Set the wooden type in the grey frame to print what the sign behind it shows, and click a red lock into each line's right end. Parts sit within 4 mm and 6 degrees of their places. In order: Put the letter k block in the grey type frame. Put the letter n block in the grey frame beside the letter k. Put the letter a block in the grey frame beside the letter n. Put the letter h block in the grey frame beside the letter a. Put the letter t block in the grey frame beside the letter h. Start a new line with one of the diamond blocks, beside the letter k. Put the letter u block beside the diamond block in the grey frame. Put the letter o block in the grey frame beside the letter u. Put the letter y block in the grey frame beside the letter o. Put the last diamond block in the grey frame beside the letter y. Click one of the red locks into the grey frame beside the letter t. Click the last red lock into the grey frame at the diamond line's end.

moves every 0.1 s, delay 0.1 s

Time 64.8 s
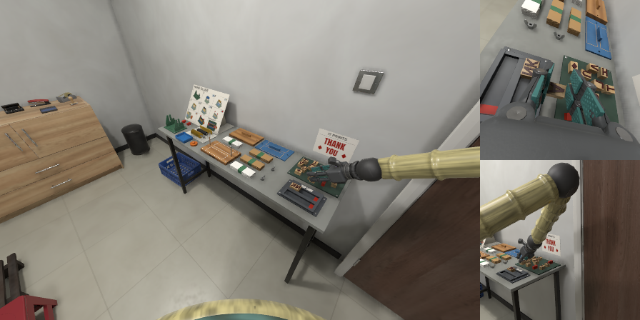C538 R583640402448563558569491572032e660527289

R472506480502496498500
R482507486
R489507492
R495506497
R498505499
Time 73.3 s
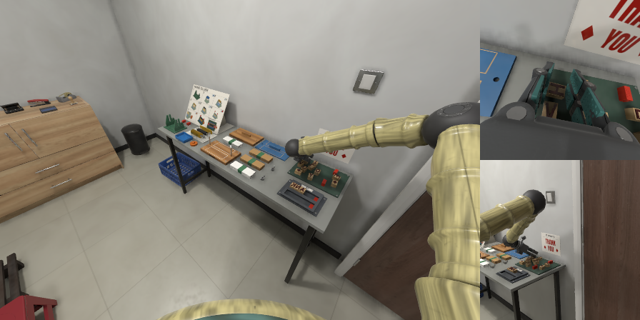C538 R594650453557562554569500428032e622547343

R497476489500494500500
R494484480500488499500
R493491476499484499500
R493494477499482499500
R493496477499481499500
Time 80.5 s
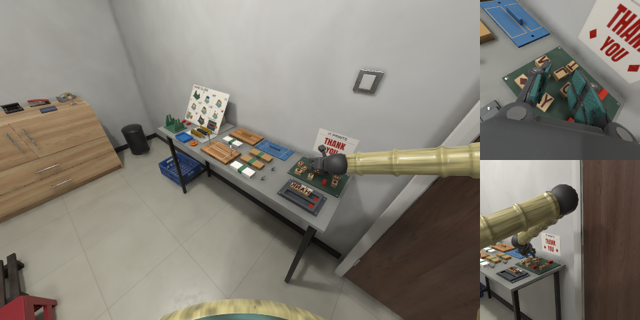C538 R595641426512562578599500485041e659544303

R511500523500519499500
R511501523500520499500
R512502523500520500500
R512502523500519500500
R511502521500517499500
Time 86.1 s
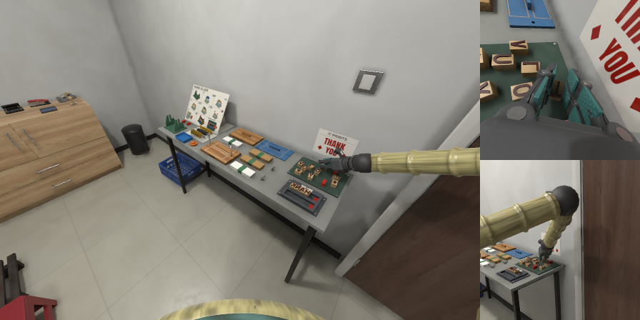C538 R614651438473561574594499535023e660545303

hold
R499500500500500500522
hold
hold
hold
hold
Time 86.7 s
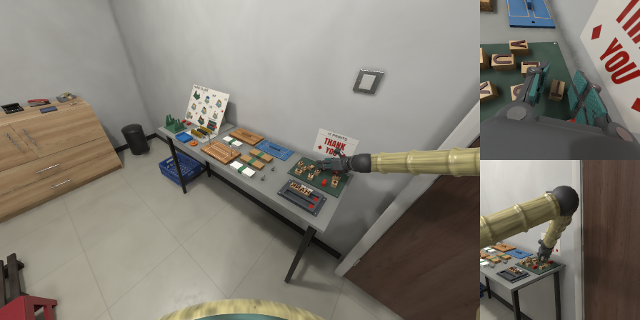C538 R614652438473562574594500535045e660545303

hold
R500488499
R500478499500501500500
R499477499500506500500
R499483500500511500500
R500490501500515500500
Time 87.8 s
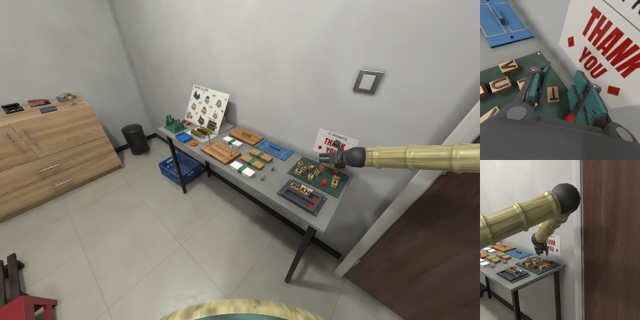C538 R614642438499562579600500501045e661543301

R499498501501518500500
R500499500501518500500
R500499499500518500500e485493519
R499499500500518499500
R499499500500518499500
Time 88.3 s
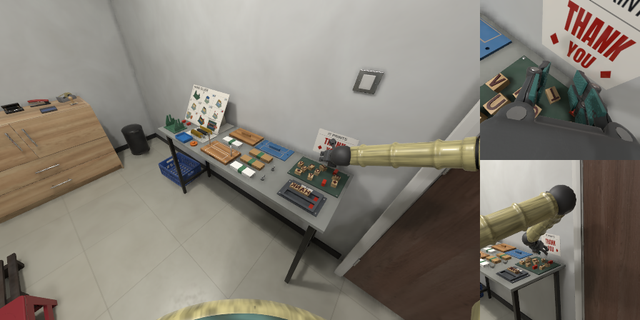C538 R614641438525561575595501468045e656543308

R500499500500518500500
R500499500500518500500
R500500500500518500500
R499500500500518500500
R499500500500518500500
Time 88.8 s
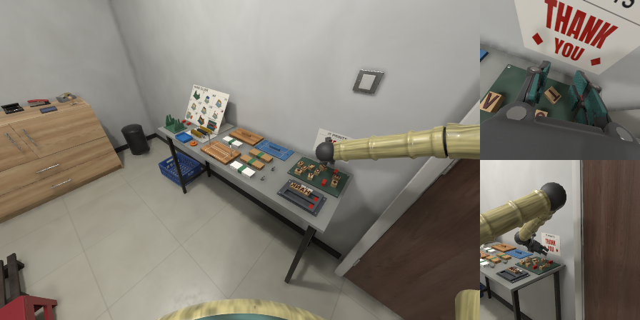C538 R615641437548561563579501438045e646541319

R499501500499518500500
R500501500499518499500
R500501499500518499500
R499501500500518500500
R500502500500516500500
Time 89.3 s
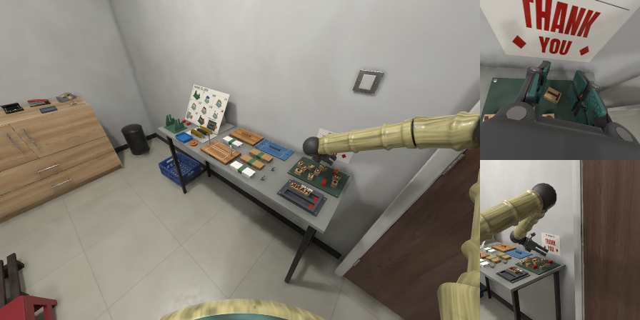C538 R615641437567561543554500416045e635541330

R499503500500513500500
R499504499500508500500
R500506499500504500500
R501505500
R500505500
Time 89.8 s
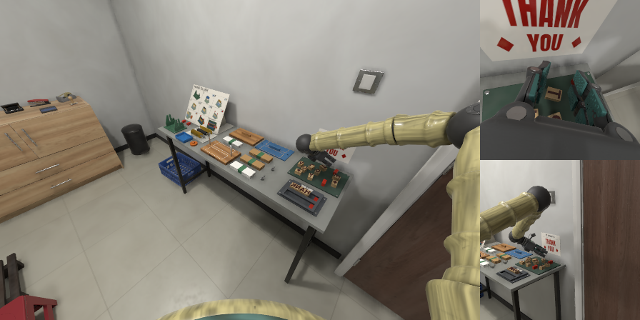C538 R615643437574561528536500407045e629544337

hold
hold
R499500500
hold
hold
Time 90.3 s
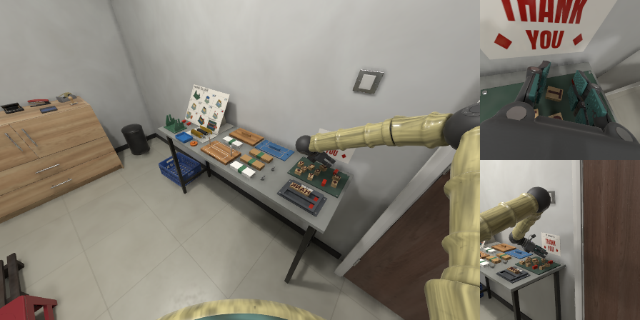C538 R615645437574561528536500407045e629545337

hold
R499502499500501499500
R499506499
R499510500
R499512500
R499508500
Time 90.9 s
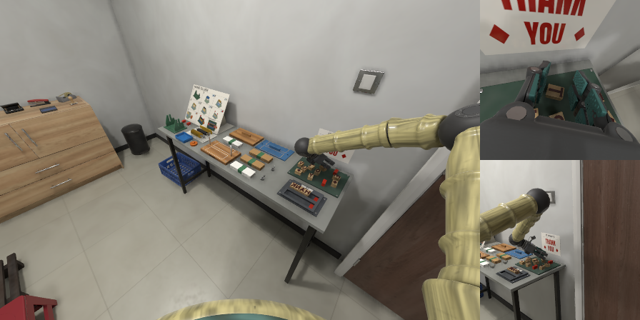C538 R615648437574561528535500406045e628546338

R499503500
hold
R500500499500500500478
hold
hold
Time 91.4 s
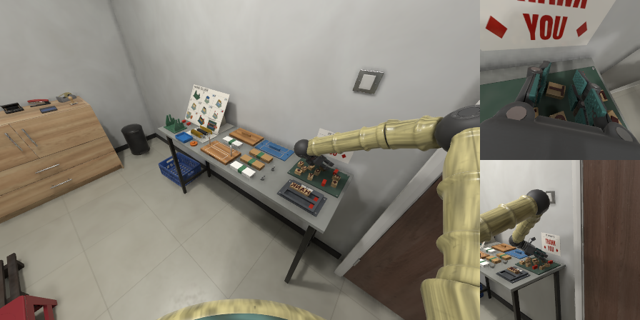C538 R615650437574561528535500406037e627547339

hold
hold
hold
R499488500
R499477499500499500500
R495476492500494500500
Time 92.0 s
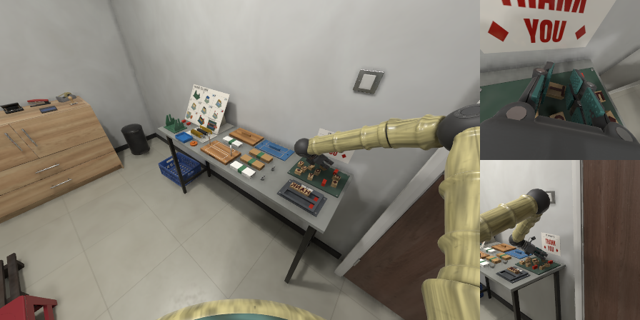C538 R615647437574561528535500406032e628546338

R490484486499489500500
R489491484499485500500
R490495484499482499500
R490496484499481499500
R490497485499481499500
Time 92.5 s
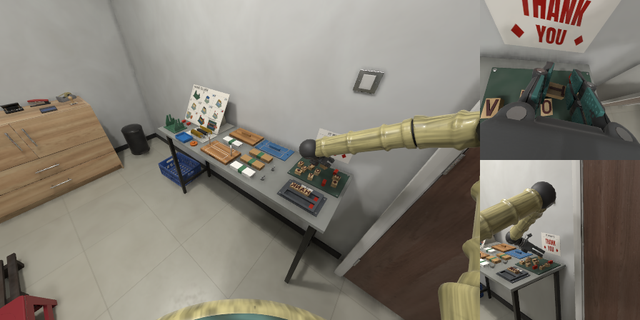C538 R610641430566561545558498418032e636539329

R490498485499481500500
R490498485499481500500
R490498486499481499500
R490499486499481499500
R490498486499481499500
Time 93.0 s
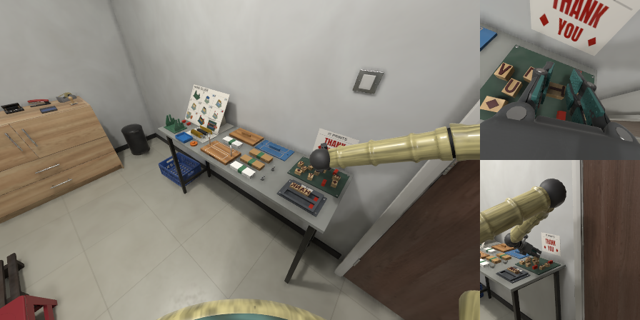C538 R605640422547561564583496444032e647537316

R490499485499482499500
R490499485500481499500
R490499485500481499500
R490499485500481499500
R491499485500481499500
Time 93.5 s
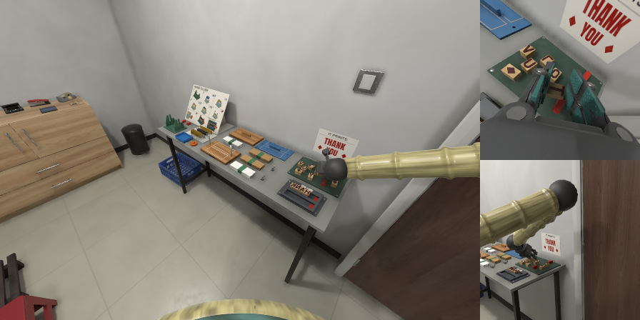C538 R599639414523561576597494475032e658540302

R490500485500481499500
R490500485499481499500
R490500485499481499500
R490500486500481499500
R490500485500481499500
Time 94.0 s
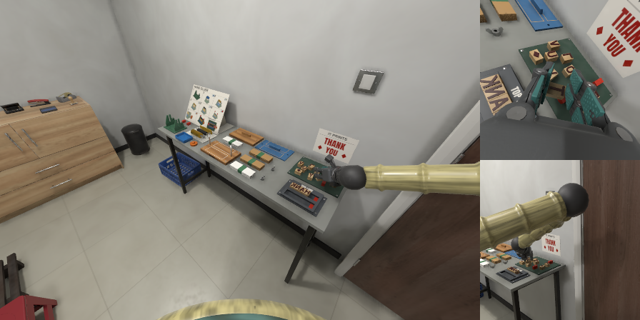C538 R594639406496561579599492511032e667543287

R491500484500481499500
R490500484500481499500
R490501484500482499500
R490501485500482499500
R490501485500481499500
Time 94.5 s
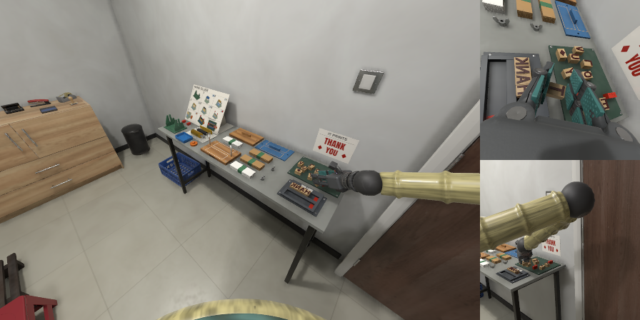C538 R589640398471561574589490544032e671543277

R489502483500481499500
R489503483500481499500
R490503484500484499500
R491503486500487500500
R492505488500492500500
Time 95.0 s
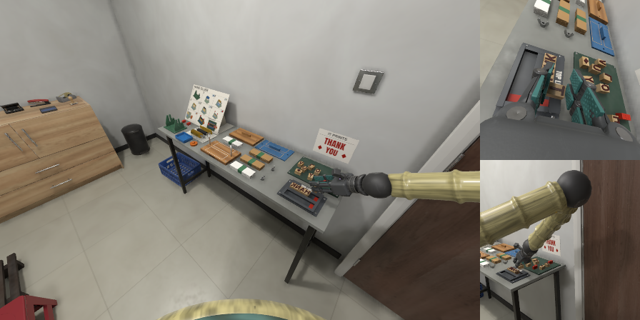C538 R583641389449561561570488570032e668534275

R494506491500495500500
R496507495
R499506499
hold
hold
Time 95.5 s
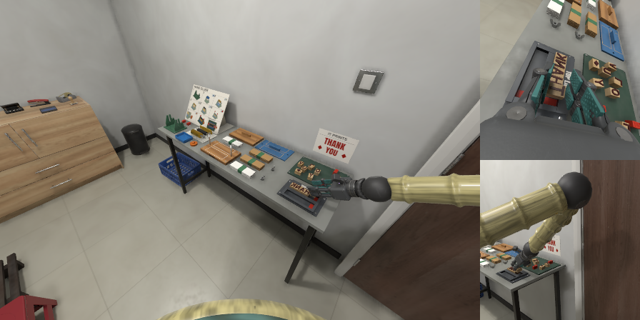C538 R581645386445561558565488575032e669535276

R499499500
hold
R499500500
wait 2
R499503500
R499507500
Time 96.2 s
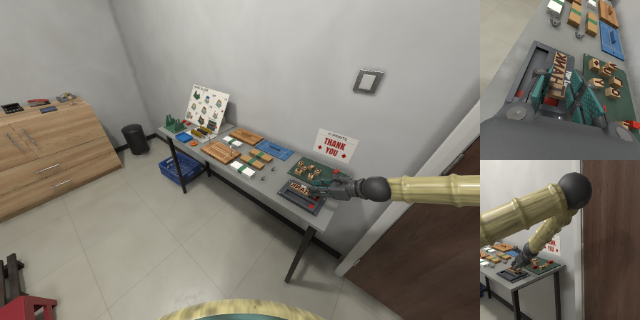C538 R581645386445561558565488575032e669536276

R499508500
R499507500
R498504499
R497502498
R499503500497500503500
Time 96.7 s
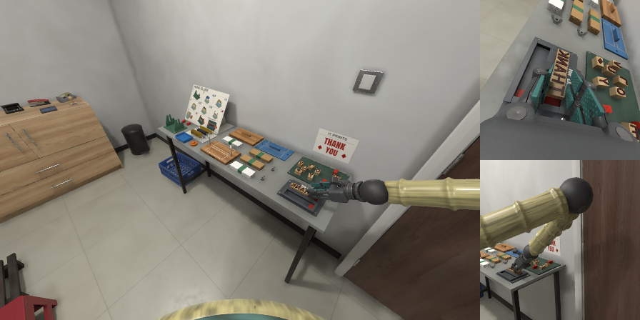C538 R581648386445561558565488575032e670539277

R500504503493500506500
R499505505493500506500
R497503504496500503500
R499502502498500501500
hold
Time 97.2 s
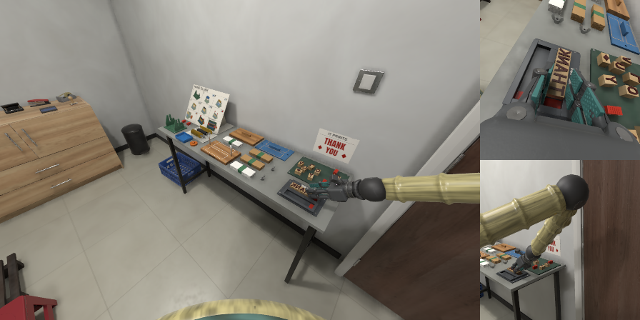C538 R581650387441561552566499576032e667537282

hold
R499500500
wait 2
R499500500500500500510
R499500500500500500508
hold
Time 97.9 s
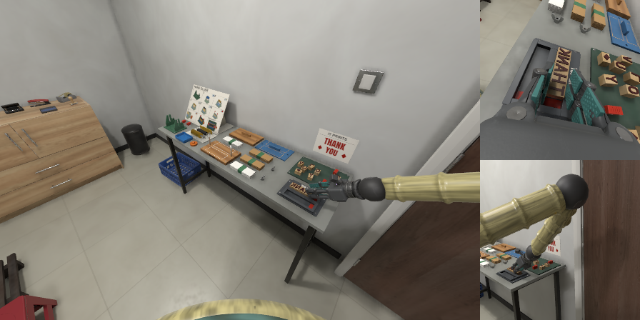C538 R581651387441562552566500575033e667536283

hold
hold
hold
R499491500
R502482501500500500505
R512479507499499499500
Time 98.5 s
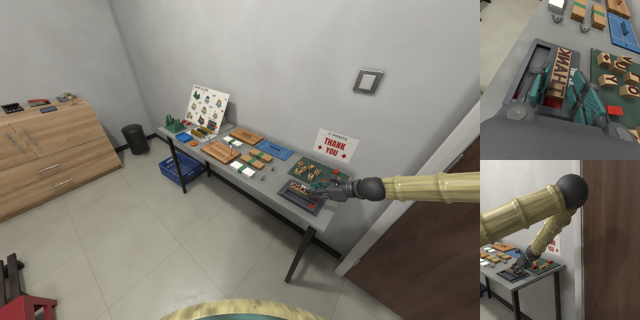C538 R581650387441562552566500575041e666535282

R525481514497497497500
R535487521496495494500e470458520
R541492524495494493500e468464526
R544498525494494493500e469473530
R543501525495494493500
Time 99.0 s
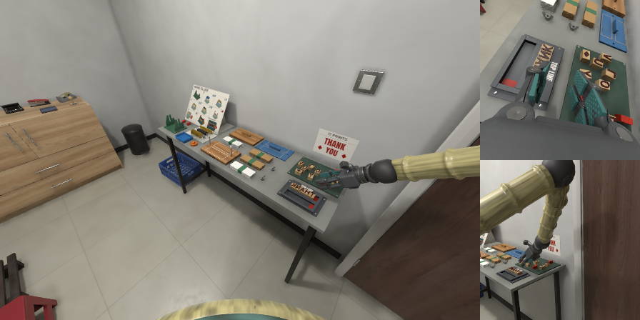C538 R595641396442568545561500580046e655517289

R537503521496495493500
R530505517497496495500
R519506511498498497500
R511507506
R505506502
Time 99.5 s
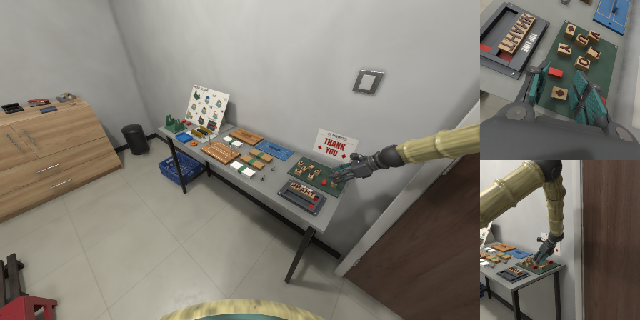C538 R613644406445576534553500585046e645513302

R501505500
hold
hold
hold
R499500500
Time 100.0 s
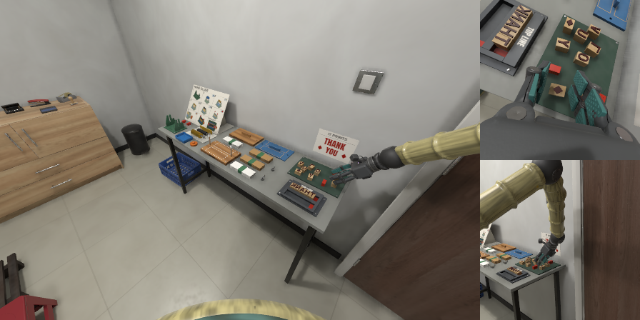C538 R615646406446576535554500584046e645515303

R499500500
hold
hold
R500502502500499500500
R501505504
R501506503
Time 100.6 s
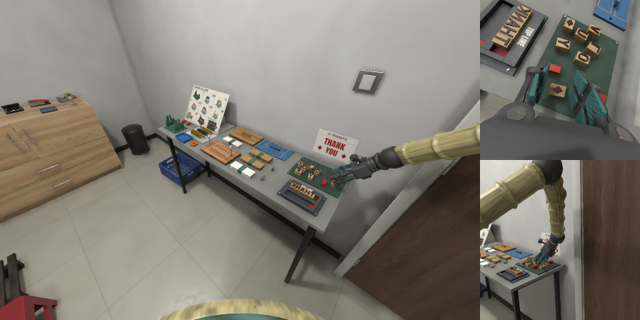C538 R615646407445576534553500585046e645516303

R500506501
R499506500
R499507500
R500506500
hold
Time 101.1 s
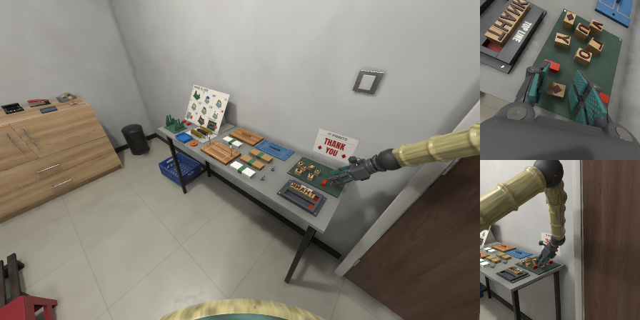C538 R615650408445576534553500585046e646518305

R499500499
R498500499500499499477
R499500500
R500499500500500500500
R500499500
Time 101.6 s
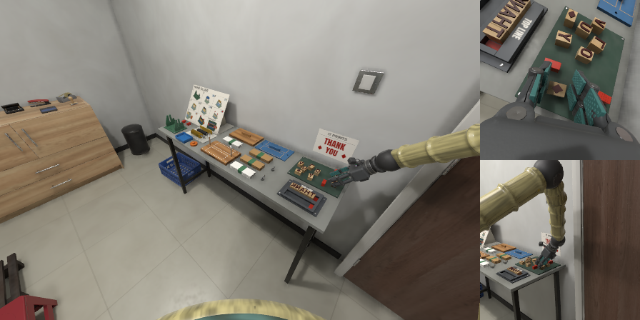C538 R615651408446577534552500585033e646519306

hold
hold
R499488500
R497477499
R483475495501501499500
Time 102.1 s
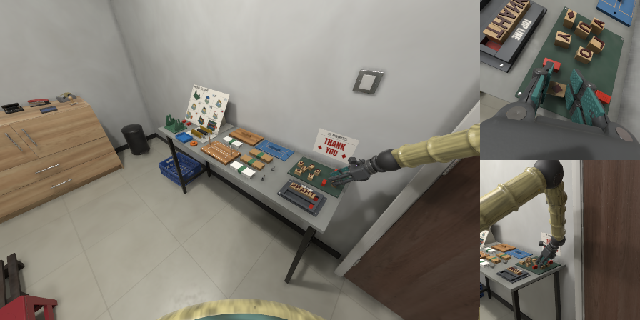C538 R615649407445577534553500585032e645518305

R467482491501502499500
R456488489502503499500
R451493488502504499500
R450496487502504498500
R448497487503504498500
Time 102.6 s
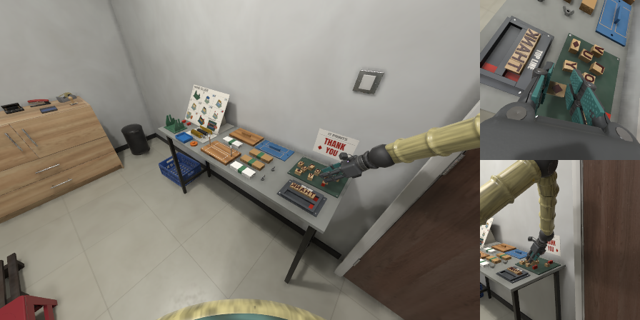C538 R598641403448577538556497582032e641508301

R449498487503504498500
R449500487503504499500
R449502487502504499500
R451503487502504499500
R456504489502503499500
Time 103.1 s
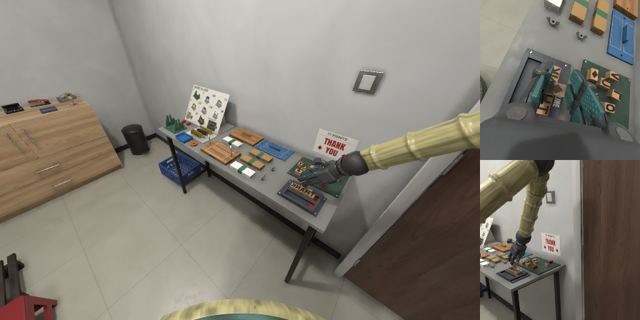C538 R570641396455576546563491577032e638506302

R466505492502502499500
R477506495
R486506496
R493505498
R498505499
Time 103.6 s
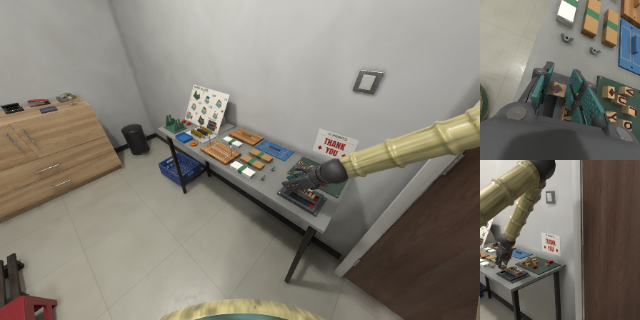C538 R554643392458576550565487575032e639512308

R500503500
R500501500e497499501
Re496497501
hold
hold
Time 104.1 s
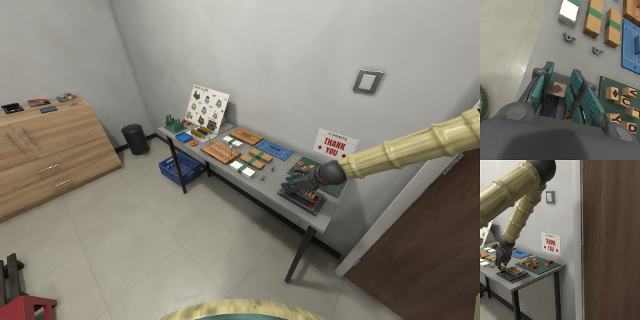C538 R554645392458576549565488575032e639512309

hold
hold
R500503500
R501506500
R501507500
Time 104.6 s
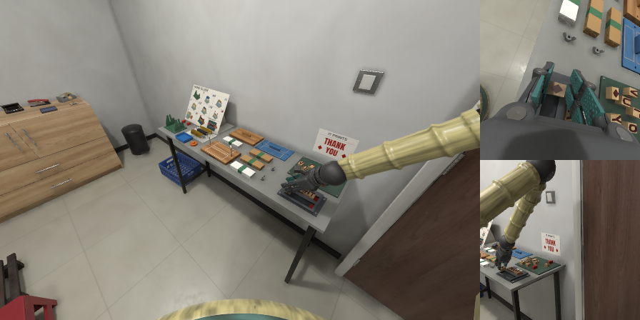C538 R554646392458576549565488575032e639513309

R500507499
R498504499
R497502499499500500500
R499502501496500503500
R501504503494500506500
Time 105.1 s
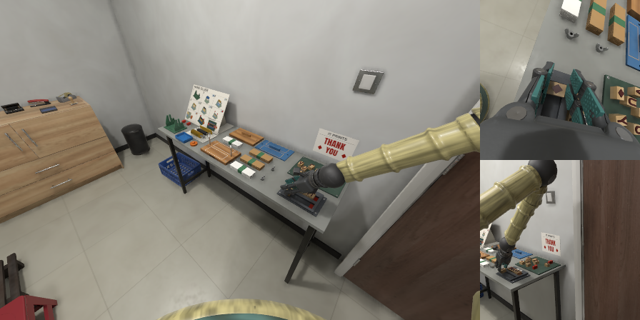C538 R554648392457576549565489575032e639516311

R500505504494500506500
R499505504496500504500
R498502502498500501500
R499500500
hold
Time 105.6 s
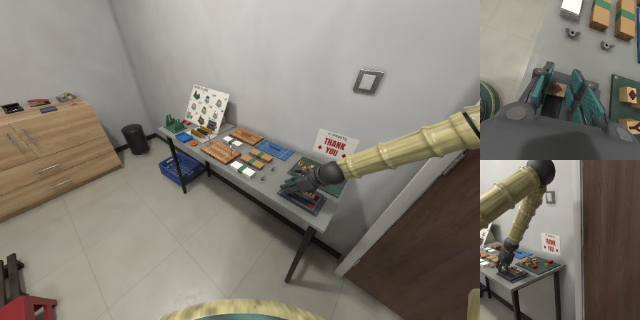C538 R554650394452577542565500576032e637516313

R500500500
hold
hold
R499500500500500500510
R499500500500500500508
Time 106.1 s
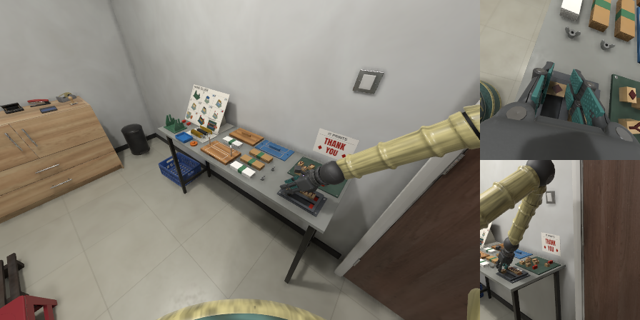C538 R554650394452577542565500576032e637516313

hold
R500499500
hold
hold
hold
R500491500
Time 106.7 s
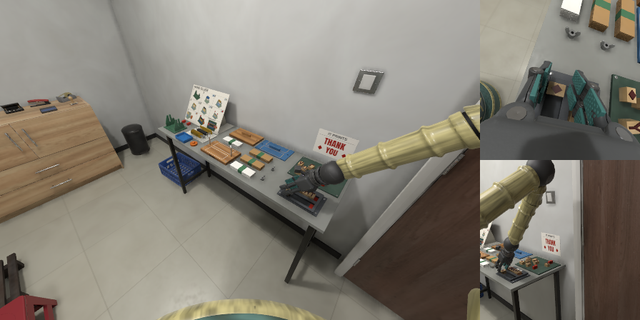C538 R554650394452577542565500576041e637516313

R501483502500500500497
R509480512501501501500
R519483525502501502500
R528489535502501503500
R531493540503502504500
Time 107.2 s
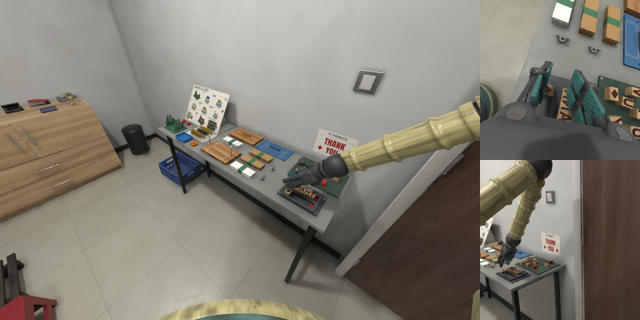C538 R558643399451575544566499575038e636510311

R531495541504502504500
R532498541504502504500
R532500541504502503500
R531502540504503503500
R527503535503502503500
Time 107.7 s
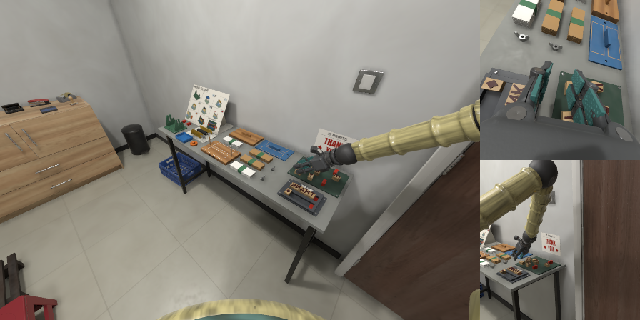C538 R575641421447569549568500573038e640519312

R522504528503502502500
R514506519502501501500
R507506510
R503505504
R501505501
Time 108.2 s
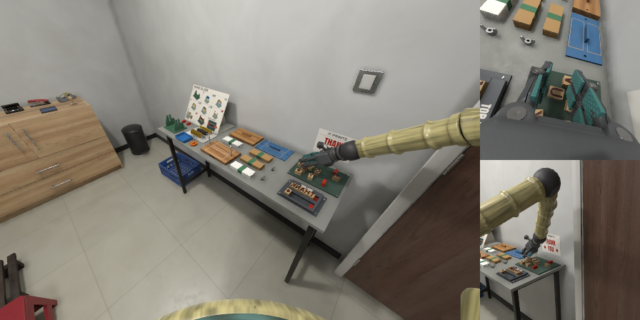C538 R585644435446565553570500572038e642527317

hold
hold
hold
hold
hold
R499503501500501500500
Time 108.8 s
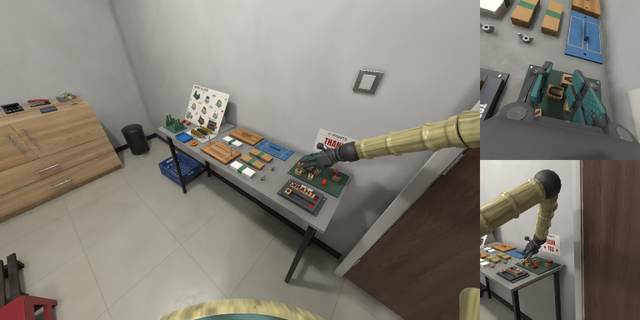C538 R586645435446565553570500571038e642529317

R499505501500502500500
R499505501
R499504500
R499505500
R499505499
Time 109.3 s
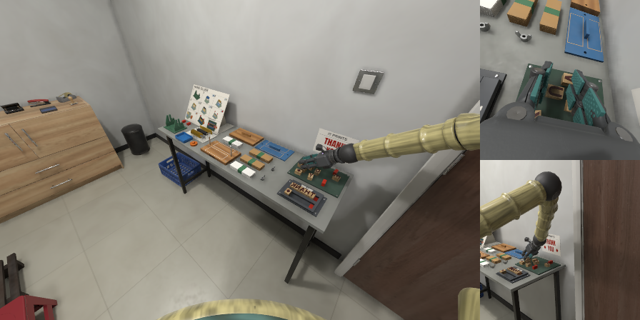C538 R586648435447565554571500570038e643531318

R499504499
R498505498
R499506499500500500500
R500507499
R500507500
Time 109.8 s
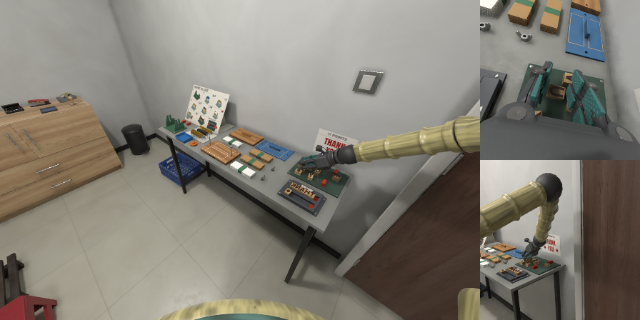C538 R586648436446565554571500570037e644532318

R501507501500500499485
hold
hold
hold
hold
hold
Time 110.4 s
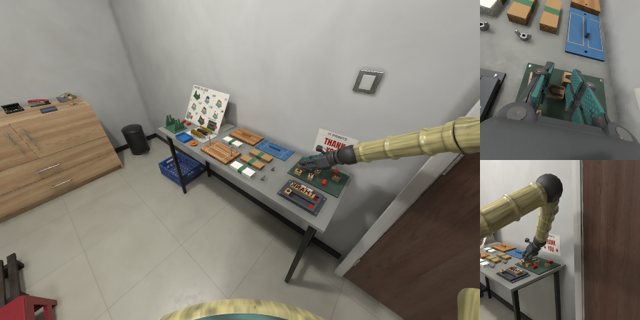C538 R586649436446565554571500570033e644533318

R499494500
R498483497
R491476485501499499500
R483479469501499498500
R476487459502498497500
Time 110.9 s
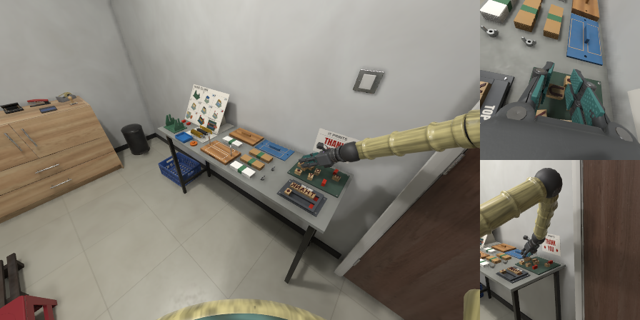C538 R583642431447565555571499570033e644527314

R474493455502497497500
R473497452502497498500
R472498451502497498500
R472501452503497498500
R473503454503497498500
